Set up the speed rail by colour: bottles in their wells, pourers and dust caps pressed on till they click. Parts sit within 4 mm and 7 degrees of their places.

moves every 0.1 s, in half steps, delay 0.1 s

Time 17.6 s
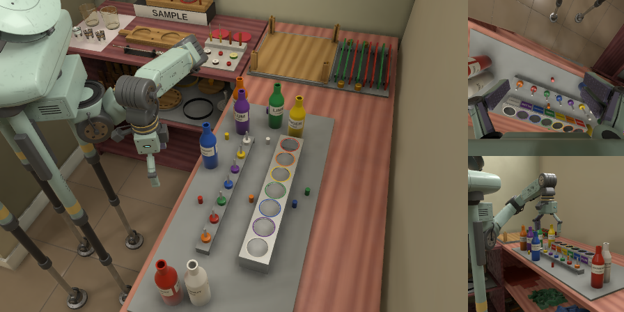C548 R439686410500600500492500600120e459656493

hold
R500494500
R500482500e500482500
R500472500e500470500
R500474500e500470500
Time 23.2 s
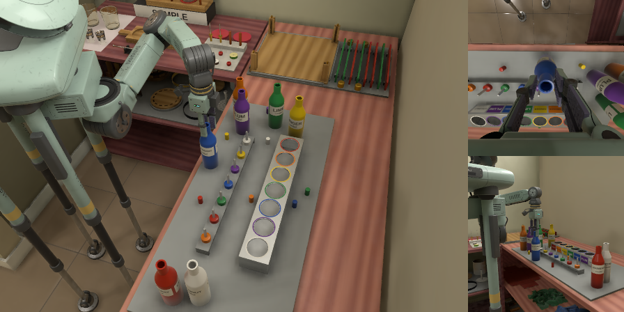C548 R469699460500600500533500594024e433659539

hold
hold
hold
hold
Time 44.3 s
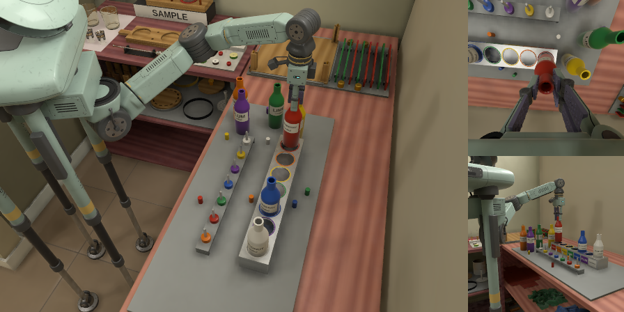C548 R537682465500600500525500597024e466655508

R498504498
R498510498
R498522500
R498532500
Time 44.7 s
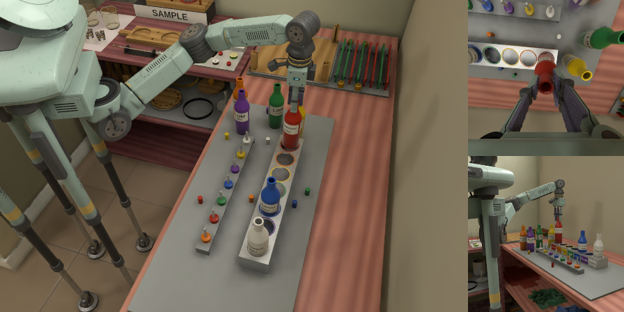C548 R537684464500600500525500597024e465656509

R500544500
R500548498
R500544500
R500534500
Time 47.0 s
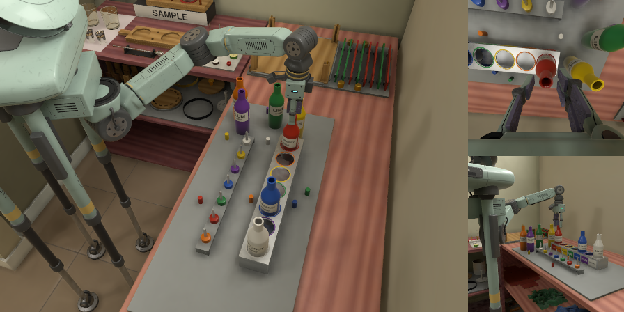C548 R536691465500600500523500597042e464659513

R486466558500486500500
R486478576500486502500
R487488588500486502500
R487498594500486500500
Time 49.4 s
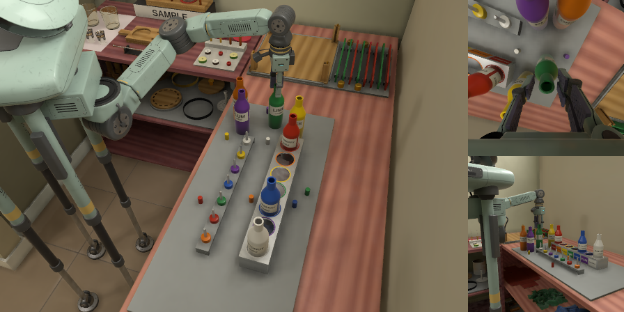C548 R529699505500600500499500600042e446662532

R500500500500500500460
R500500500500500500460
R500500500500500500460
hold
hold
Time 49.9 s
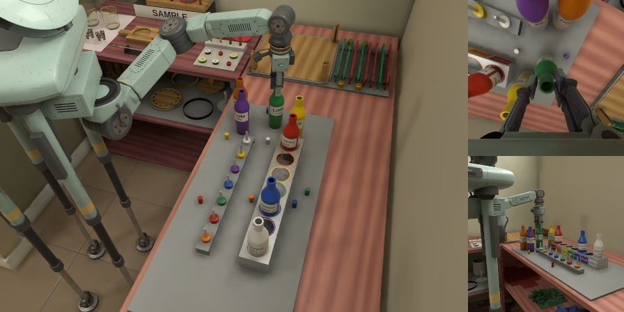C548 R529699505500600500499500600024e446662532

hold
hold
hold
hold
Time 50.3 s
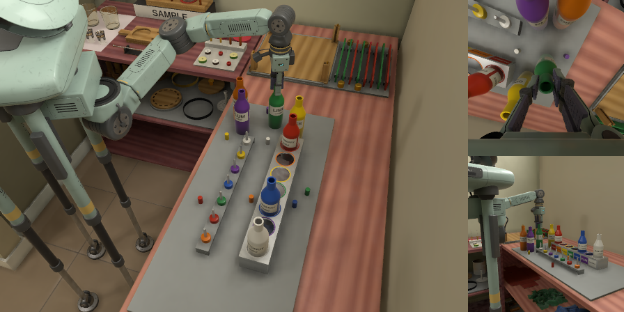C548 R529699505500600500499500600024e446662532

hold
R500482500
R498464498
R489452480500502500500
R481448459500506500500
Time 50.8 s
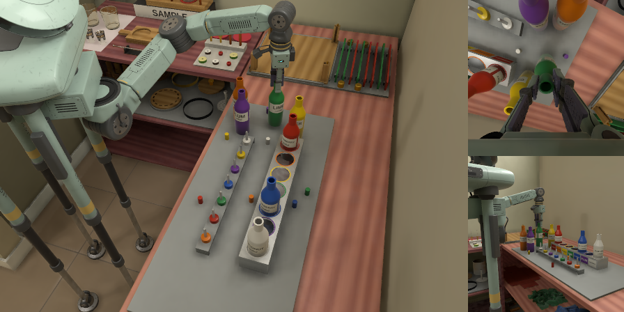C548 R528693504500600500500500600024e446659531

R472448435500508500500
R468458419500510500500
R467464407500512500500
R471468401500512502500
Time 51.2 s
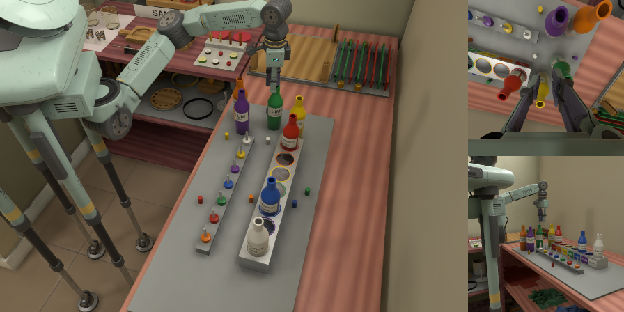C548 R522683487501600500507500600016e447653528

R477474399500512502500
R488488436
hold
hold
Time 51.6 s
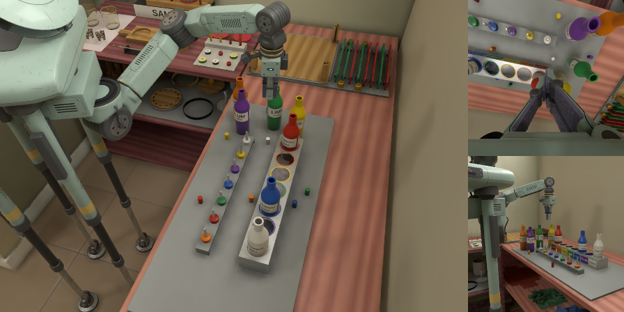C548 R519680473500600501513499599000e451650523

R500500500500500500500
R500500500500500500540
R505504518500498500540
R513508544500494500540
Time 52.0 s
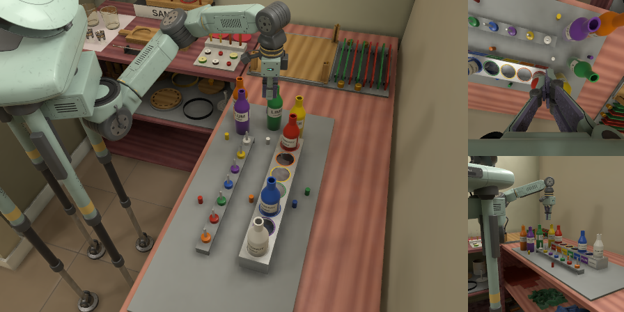C548 R519680475500600501512499599003e450651523

R520516569500492500539
R527522589498490500500
R529524595498488500500
R527526589500488500500
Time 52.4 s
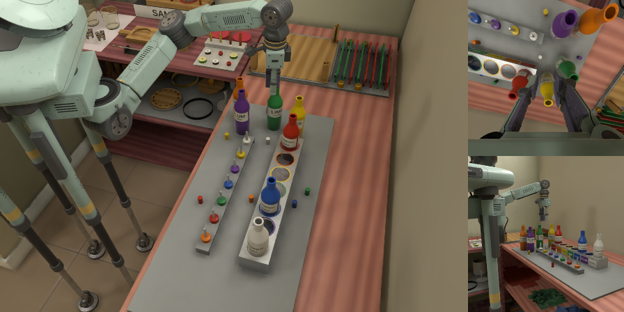C548 R524684492500600500505500600037e448655528

R520522567502490500500
R513520546502492498500
R507512524
R502504508500500500500
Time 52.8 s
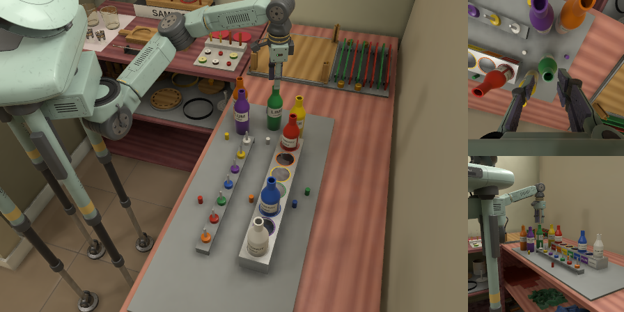C548 R527689503500600500499500600042e446657530

hold
hold
R500516500
R500532502
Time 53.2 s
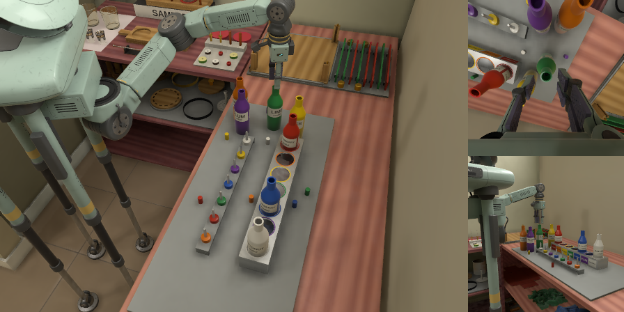C548 R527690503500600500499500600042e446658530

R500540502
R500536500
R500530498
R500522500
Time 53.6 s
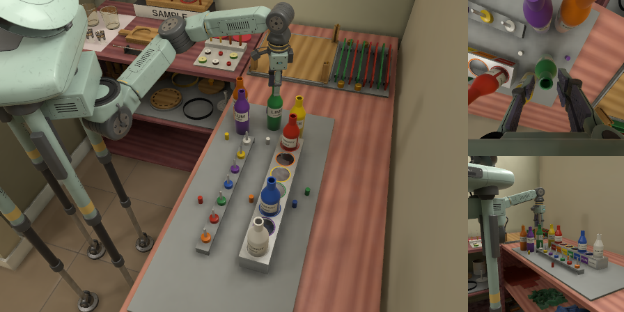C548 R527697503500600500499500600042e446662532

R500512500
hold
hold
R500500500500500500460
R500500500500500500460
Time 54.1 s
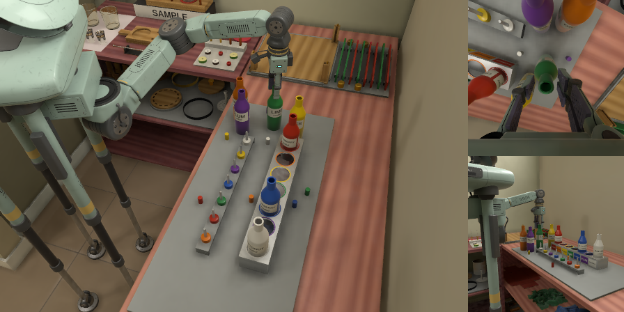C548 R527699503500600500499500600042e446662533

R500500500500500500460
R500500500500500500462
hold
hold
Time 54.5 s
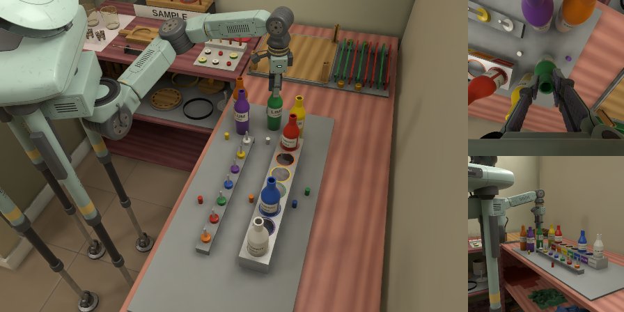C548 R527699503500600500499500600024e446662533

hold
hold
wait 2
R500482500
R500464498
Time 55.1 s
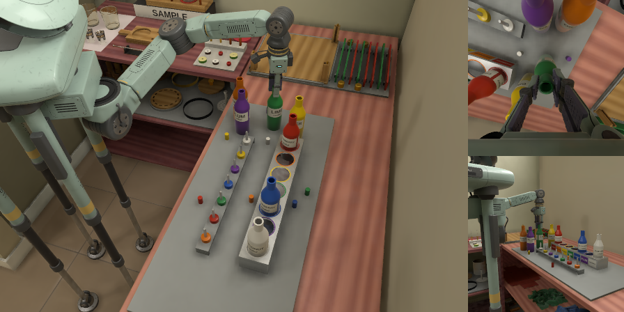C548 R527699503500600500499500600024e446662532

R491452480500502498500
R481450461500504500500
R472450439500508500500
R470454423500510500500
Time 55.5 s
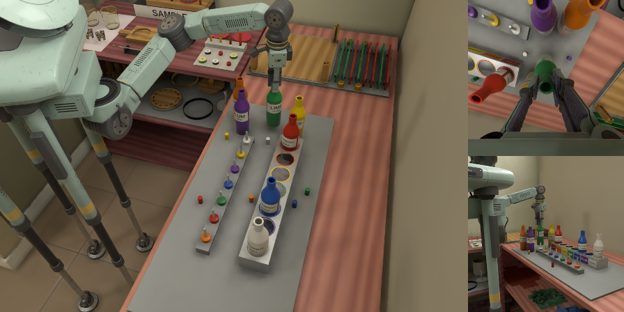C548 R525689498500600500501500600024e446657530

R469458411500512500500
R473464403500512500500
R479470395500512500500e525472461
R485476388500512500500e531474455
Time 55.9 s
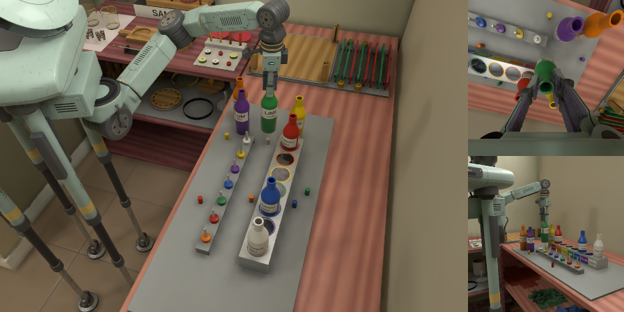C548 R519681478500600500510500599024e450651524

R491484390500512500500e537482451
R497490388498512500500e542486445
R501496388498512500500e544490439
R503500390500512500500e544492433
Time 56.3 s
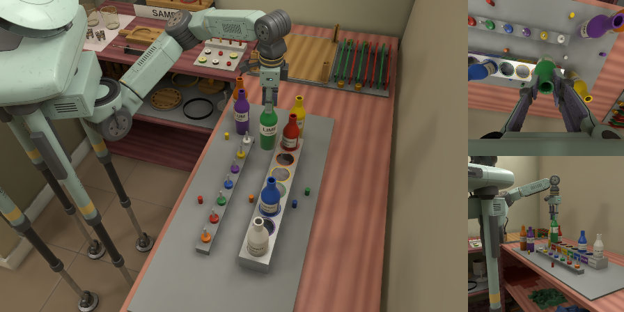C548 R518678454500600500519500598024e459648512

R505504390500512500500e544494427
R507506394500512500500
R507508402498512498500
R507508416498510498500
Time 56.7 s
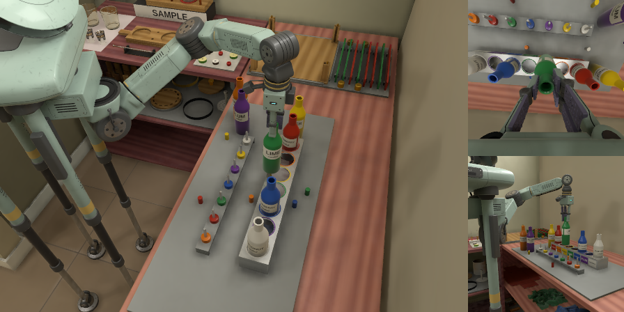C548 R519680430499600501528500596024e468647496

R506508438500508500500
R503506460500506500500
R501502480
hold
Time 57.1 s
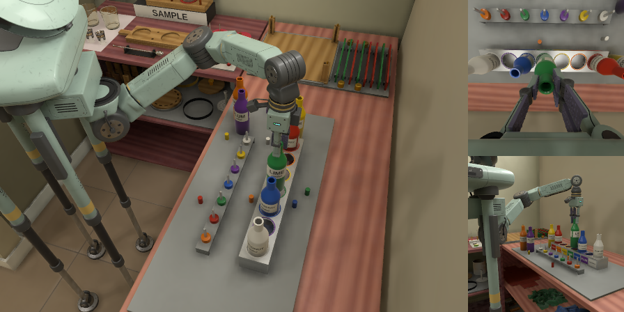C548 R520681418500600500533500594024e471648489

hold
R500504502
R500512502
R500522500
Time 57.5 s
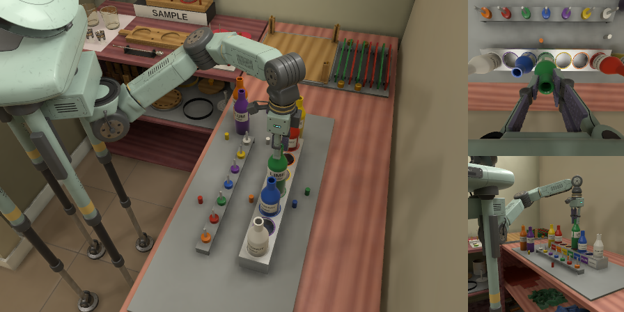C548 R520683418500600500533500594024e472649489

R500532500
R498542500
R498548502
R500544500
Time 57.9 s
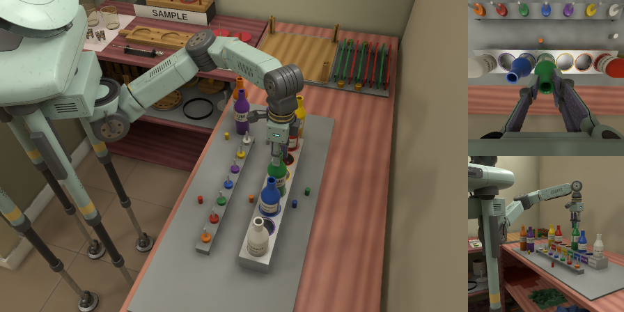C548 R520692418500600500533500594024e473653492

R500532500
R500522500
R500512500
R500504500
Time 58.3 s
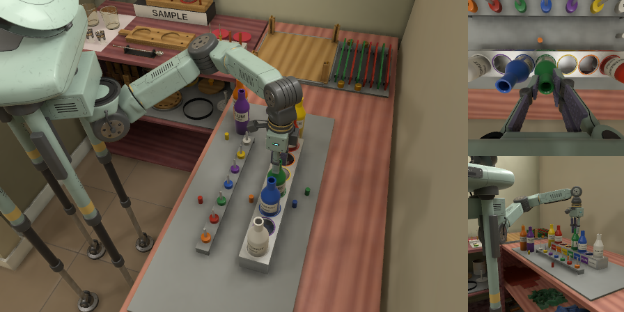C548 R520698418500600500533500594024e473656493

hold
hold
R498502500500500500518
hold
hold
